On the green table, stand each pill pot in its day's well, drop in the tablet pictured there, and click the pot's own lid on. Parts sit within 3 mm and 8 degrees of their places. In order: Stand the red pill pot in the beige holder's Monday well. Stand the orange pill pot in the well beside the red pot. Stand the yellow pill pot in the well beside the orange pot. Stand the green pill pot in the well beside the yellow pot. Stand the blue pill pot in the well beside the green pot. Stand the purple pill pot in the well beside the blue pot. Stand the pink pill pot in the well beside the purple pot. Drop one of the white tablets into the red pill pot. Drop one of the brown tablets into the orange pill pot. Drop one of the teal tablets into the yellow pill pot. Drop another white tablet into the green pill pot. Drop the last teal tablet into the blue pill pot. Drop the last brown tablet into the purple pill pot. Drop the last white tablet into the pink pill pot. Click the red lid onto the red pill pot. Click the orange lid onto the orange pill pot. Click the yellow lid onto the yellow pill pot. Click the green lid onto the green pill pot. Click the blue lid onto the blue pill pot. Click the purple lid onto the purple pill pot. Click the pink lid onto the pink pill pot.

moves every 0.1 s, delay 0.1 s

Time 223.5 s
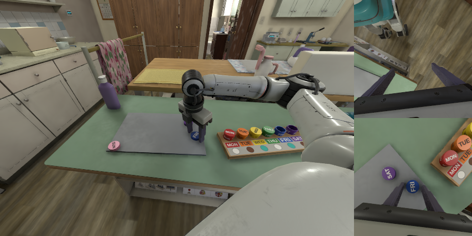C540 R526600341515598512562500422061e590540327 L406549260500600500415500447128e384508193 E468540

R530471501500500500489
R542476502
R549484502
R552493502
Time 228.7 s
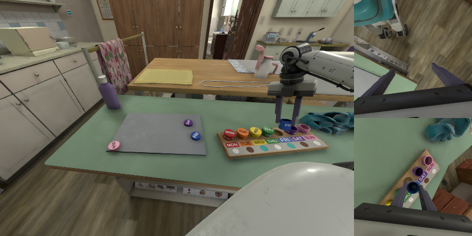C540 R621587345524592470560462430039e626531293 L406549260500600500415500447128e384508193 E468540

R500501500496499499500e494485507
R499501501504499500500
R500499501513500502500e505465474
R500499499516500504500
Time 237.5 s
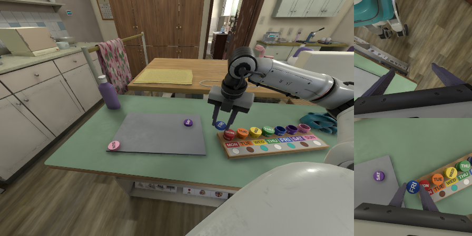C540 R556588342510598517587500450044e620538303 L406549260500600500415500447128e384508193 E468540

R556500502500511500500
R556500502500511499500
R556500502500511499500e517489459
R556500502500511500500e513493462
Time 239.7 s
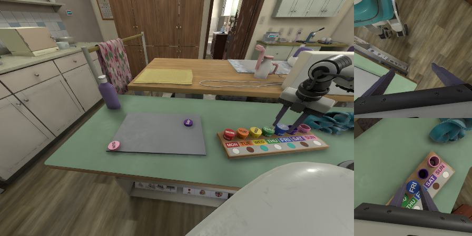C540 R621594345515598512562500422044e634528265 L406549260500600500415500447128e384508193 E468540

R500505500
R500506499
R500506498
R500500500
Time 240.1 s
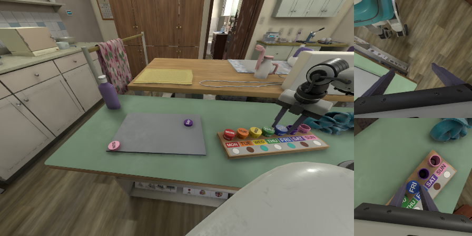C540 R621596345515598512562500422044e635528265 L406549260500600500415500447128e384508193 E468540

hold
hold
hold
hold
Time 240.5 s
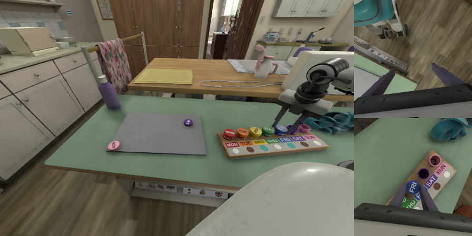C540 R621596344515598512562500422044e634528265 L406549260500600500415500447128e384508193 E468540

hold
R500500500500500500514
hold
hold
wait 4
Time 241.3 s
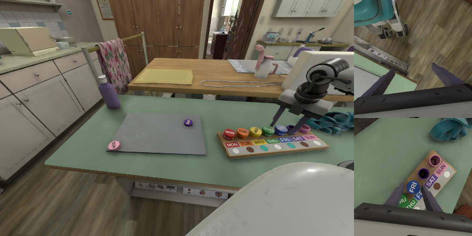C540 R621596344515598512562500422058e634528265 L406549260500600500415500447128e384508193 E468540

R500497500498500503500
R500492500494500507500
R500492500492500510500
R499496500492500510500
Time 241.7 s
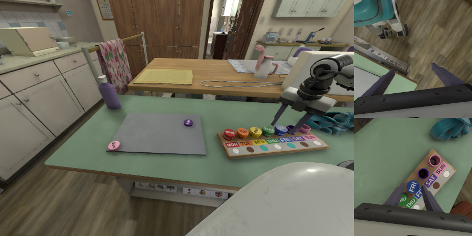C540 R621594345506600505562500422058e634529268 L406549260500600500415500447128e384508193 E468540

R499499500495500507500
R500500500498500503500
hold
R500500500500500500461
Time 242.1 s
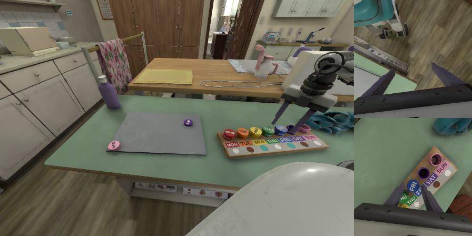C540 R621593344500600500562500422058e634530271 L406549260500600500415500447128e384508193 E468540

hold
hold
hold
hold
hold
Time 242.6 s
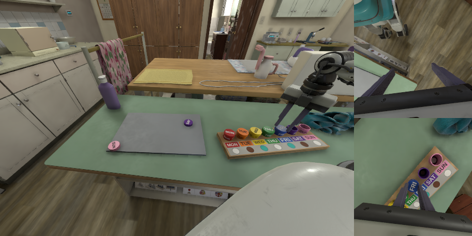C540 R621593345500600500562500422019e634530271 L406549260500600500415500447128e384508193 E468540

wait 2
R500501500
R500503499
R500505499
R500506499
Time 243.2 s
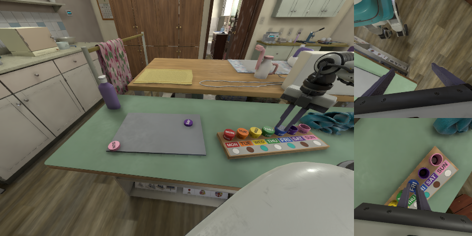C540 R621594344500600500562500422019e634529270 L406549260500600500415500447128e384508193 E468540

R500507499
R500509498
R500512498
R500514497
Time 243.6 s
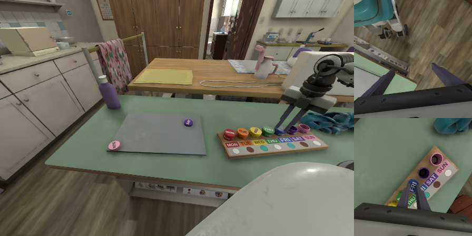C540 R621594345500600501562501422019e634529270 L406549260500600500415500447128e385508193 E468540

R500516497
R500519497
R500521496
R500522496
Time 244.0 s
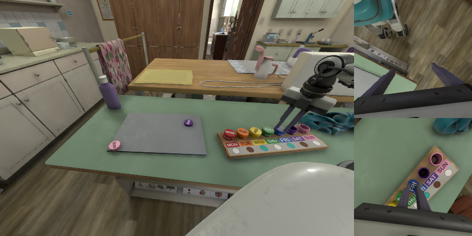C540 R621595345500600503562502422019e635529270 L406549260500600500415501447128e385508194 E468540

R500525496
R500527495
R502503502498500500500
L503499504
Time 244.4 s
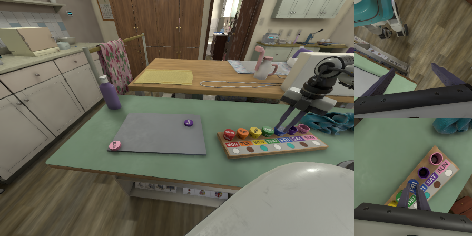C540 R621595345501600503562502422019e635529270 L406549260501600500415501447128e385509194 E468540

R501504501499500501500
hold
hold
hold
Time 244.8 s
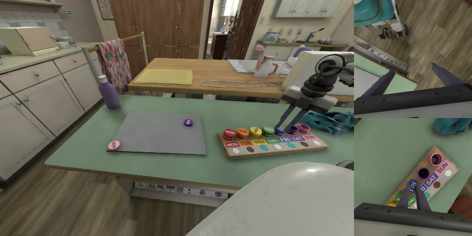C540 R621594345500600502562502422019e634529269 L406549260500600500415500447128e384508193 E468540

R493494500498499500500
R484485502498498499540
R469485506500497499540
R456491508501496499540
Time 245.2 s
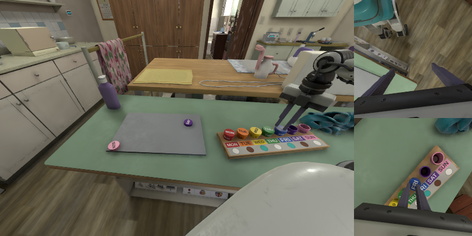C540 R616590345500600500564500423023e633529273 L406549260500600500415500447128e384508193 E468540

R449496510501495498531
R448499511502493498500
R448501510502492498500
R448500509502492498500
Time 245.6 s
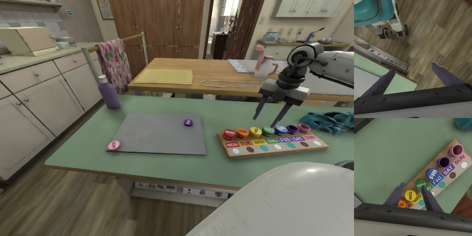C540 R594589349503600503570500429059e630532285 L406549260500600500415500447128e384508193 E468540

R447500510503491498500
R447501510503491498500
R447501510503491498500
R448500510503490499500
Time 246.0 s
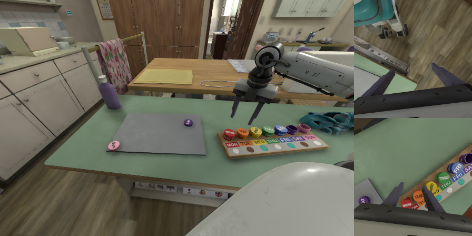C540 R571589353507599508579499439065e620539303 L406549260500600500415500447128e384508193 E468540

R448500510503490499500e469511537
R447500510503491498500e464509536
R447500510503492498500e460510534
R447502510503492499500
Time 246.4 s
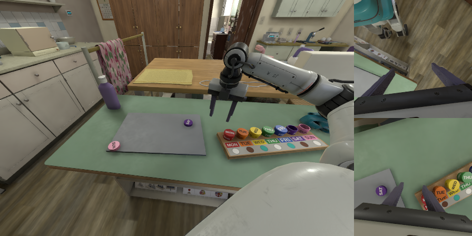C540 R547589358508599513587499451065e604544319 L406549260500600500415500447128e384508193 E468540

R448505510503493500500e460504525
R451508509502494500500e461500521
R459512508502496500500e468502515
R469516506502497500500
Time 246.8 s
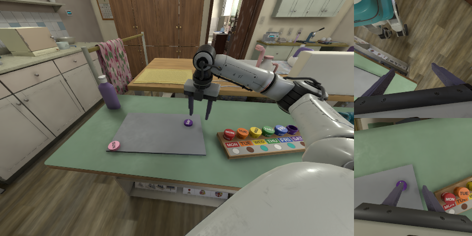C540 R525591362508598517591499460065e587545328 L406549260500600500415500447128e384508193 E468540

R482517503
R493514501
R498508501
hold
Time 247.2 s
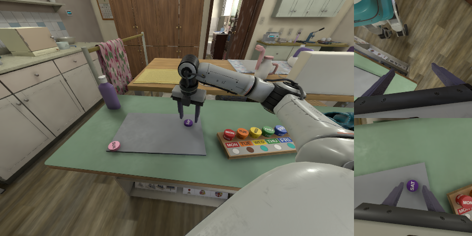C540 R518598363508598518592500461065e583548329 L406549260500600500415500447128e384508193 E468540

hold
hold
R501507499
R501514499
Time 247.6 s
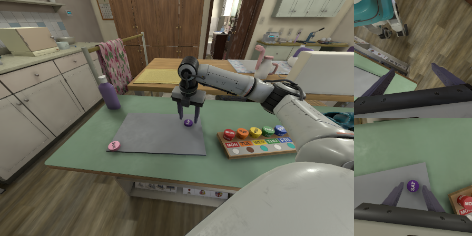C540 R518599363507598518592500461065e584548329 L406549260500600500415500447128e384508193 E468540

R500514500
R500510501
R500506500
hold
